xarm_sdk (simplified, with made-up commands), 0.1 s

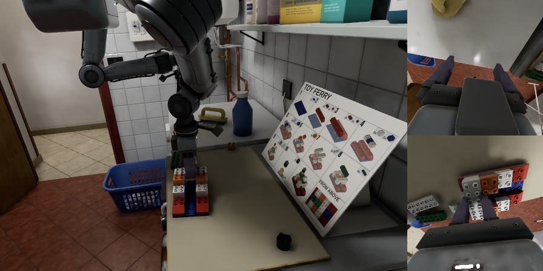R 253 -219 72, -1 0 -100, -16 -99 0, 30. L 294 260 136, 0 0 -100, 0 -100 0, 94. Base. Camera 205 -878 474, 13 91 -40, 98 -17 -7
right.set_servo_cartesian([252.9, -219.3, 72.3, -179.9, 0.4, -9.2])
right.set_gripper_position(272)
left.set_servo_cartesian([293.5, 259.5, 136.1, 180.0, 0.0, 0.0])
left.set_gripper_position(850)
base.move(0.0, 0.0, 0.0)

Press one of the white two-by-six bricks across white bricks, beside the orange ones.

right.set_servo_cartesian([252.9, -219.3, 73.3, -179.9, 0.4, -9.2])
right.set_gripper_position(408)
left.set_servo_cartesian([293.5, 259.7, 137.1, 180.0, 0.0, 0.0])
base.move(0.0, 0.1, 0.0)
